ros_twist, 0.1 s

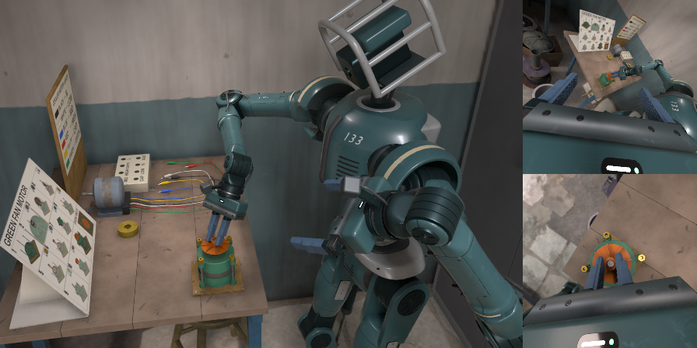R 409 -110 137, 43 29 -86, 57 -82 1, 21. L 344 343 505, 39 -81 -43, -72 -56 40, 110. Base. Camera 653 940 973, -29 -81 -51, -94 34 0

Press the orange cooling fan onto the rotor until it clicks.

right_twist: {linear: {x: -0.001, y: 0.004, z: 0.035}, angular: {x: 0.00, y: 0.00, z: 0.00}}
right_gripper: {position: 0.015}
left_twist: {linear: {x: 0.000, y: 0.000, z: 0.000}, angular: {x: 0.00, y: 0.00, z: 0.00}}
left_gripper: {position: 0.110}
cmd_vel: {linear: {x: 0.000, y: 0.000}, angular: {z: 0.00}}
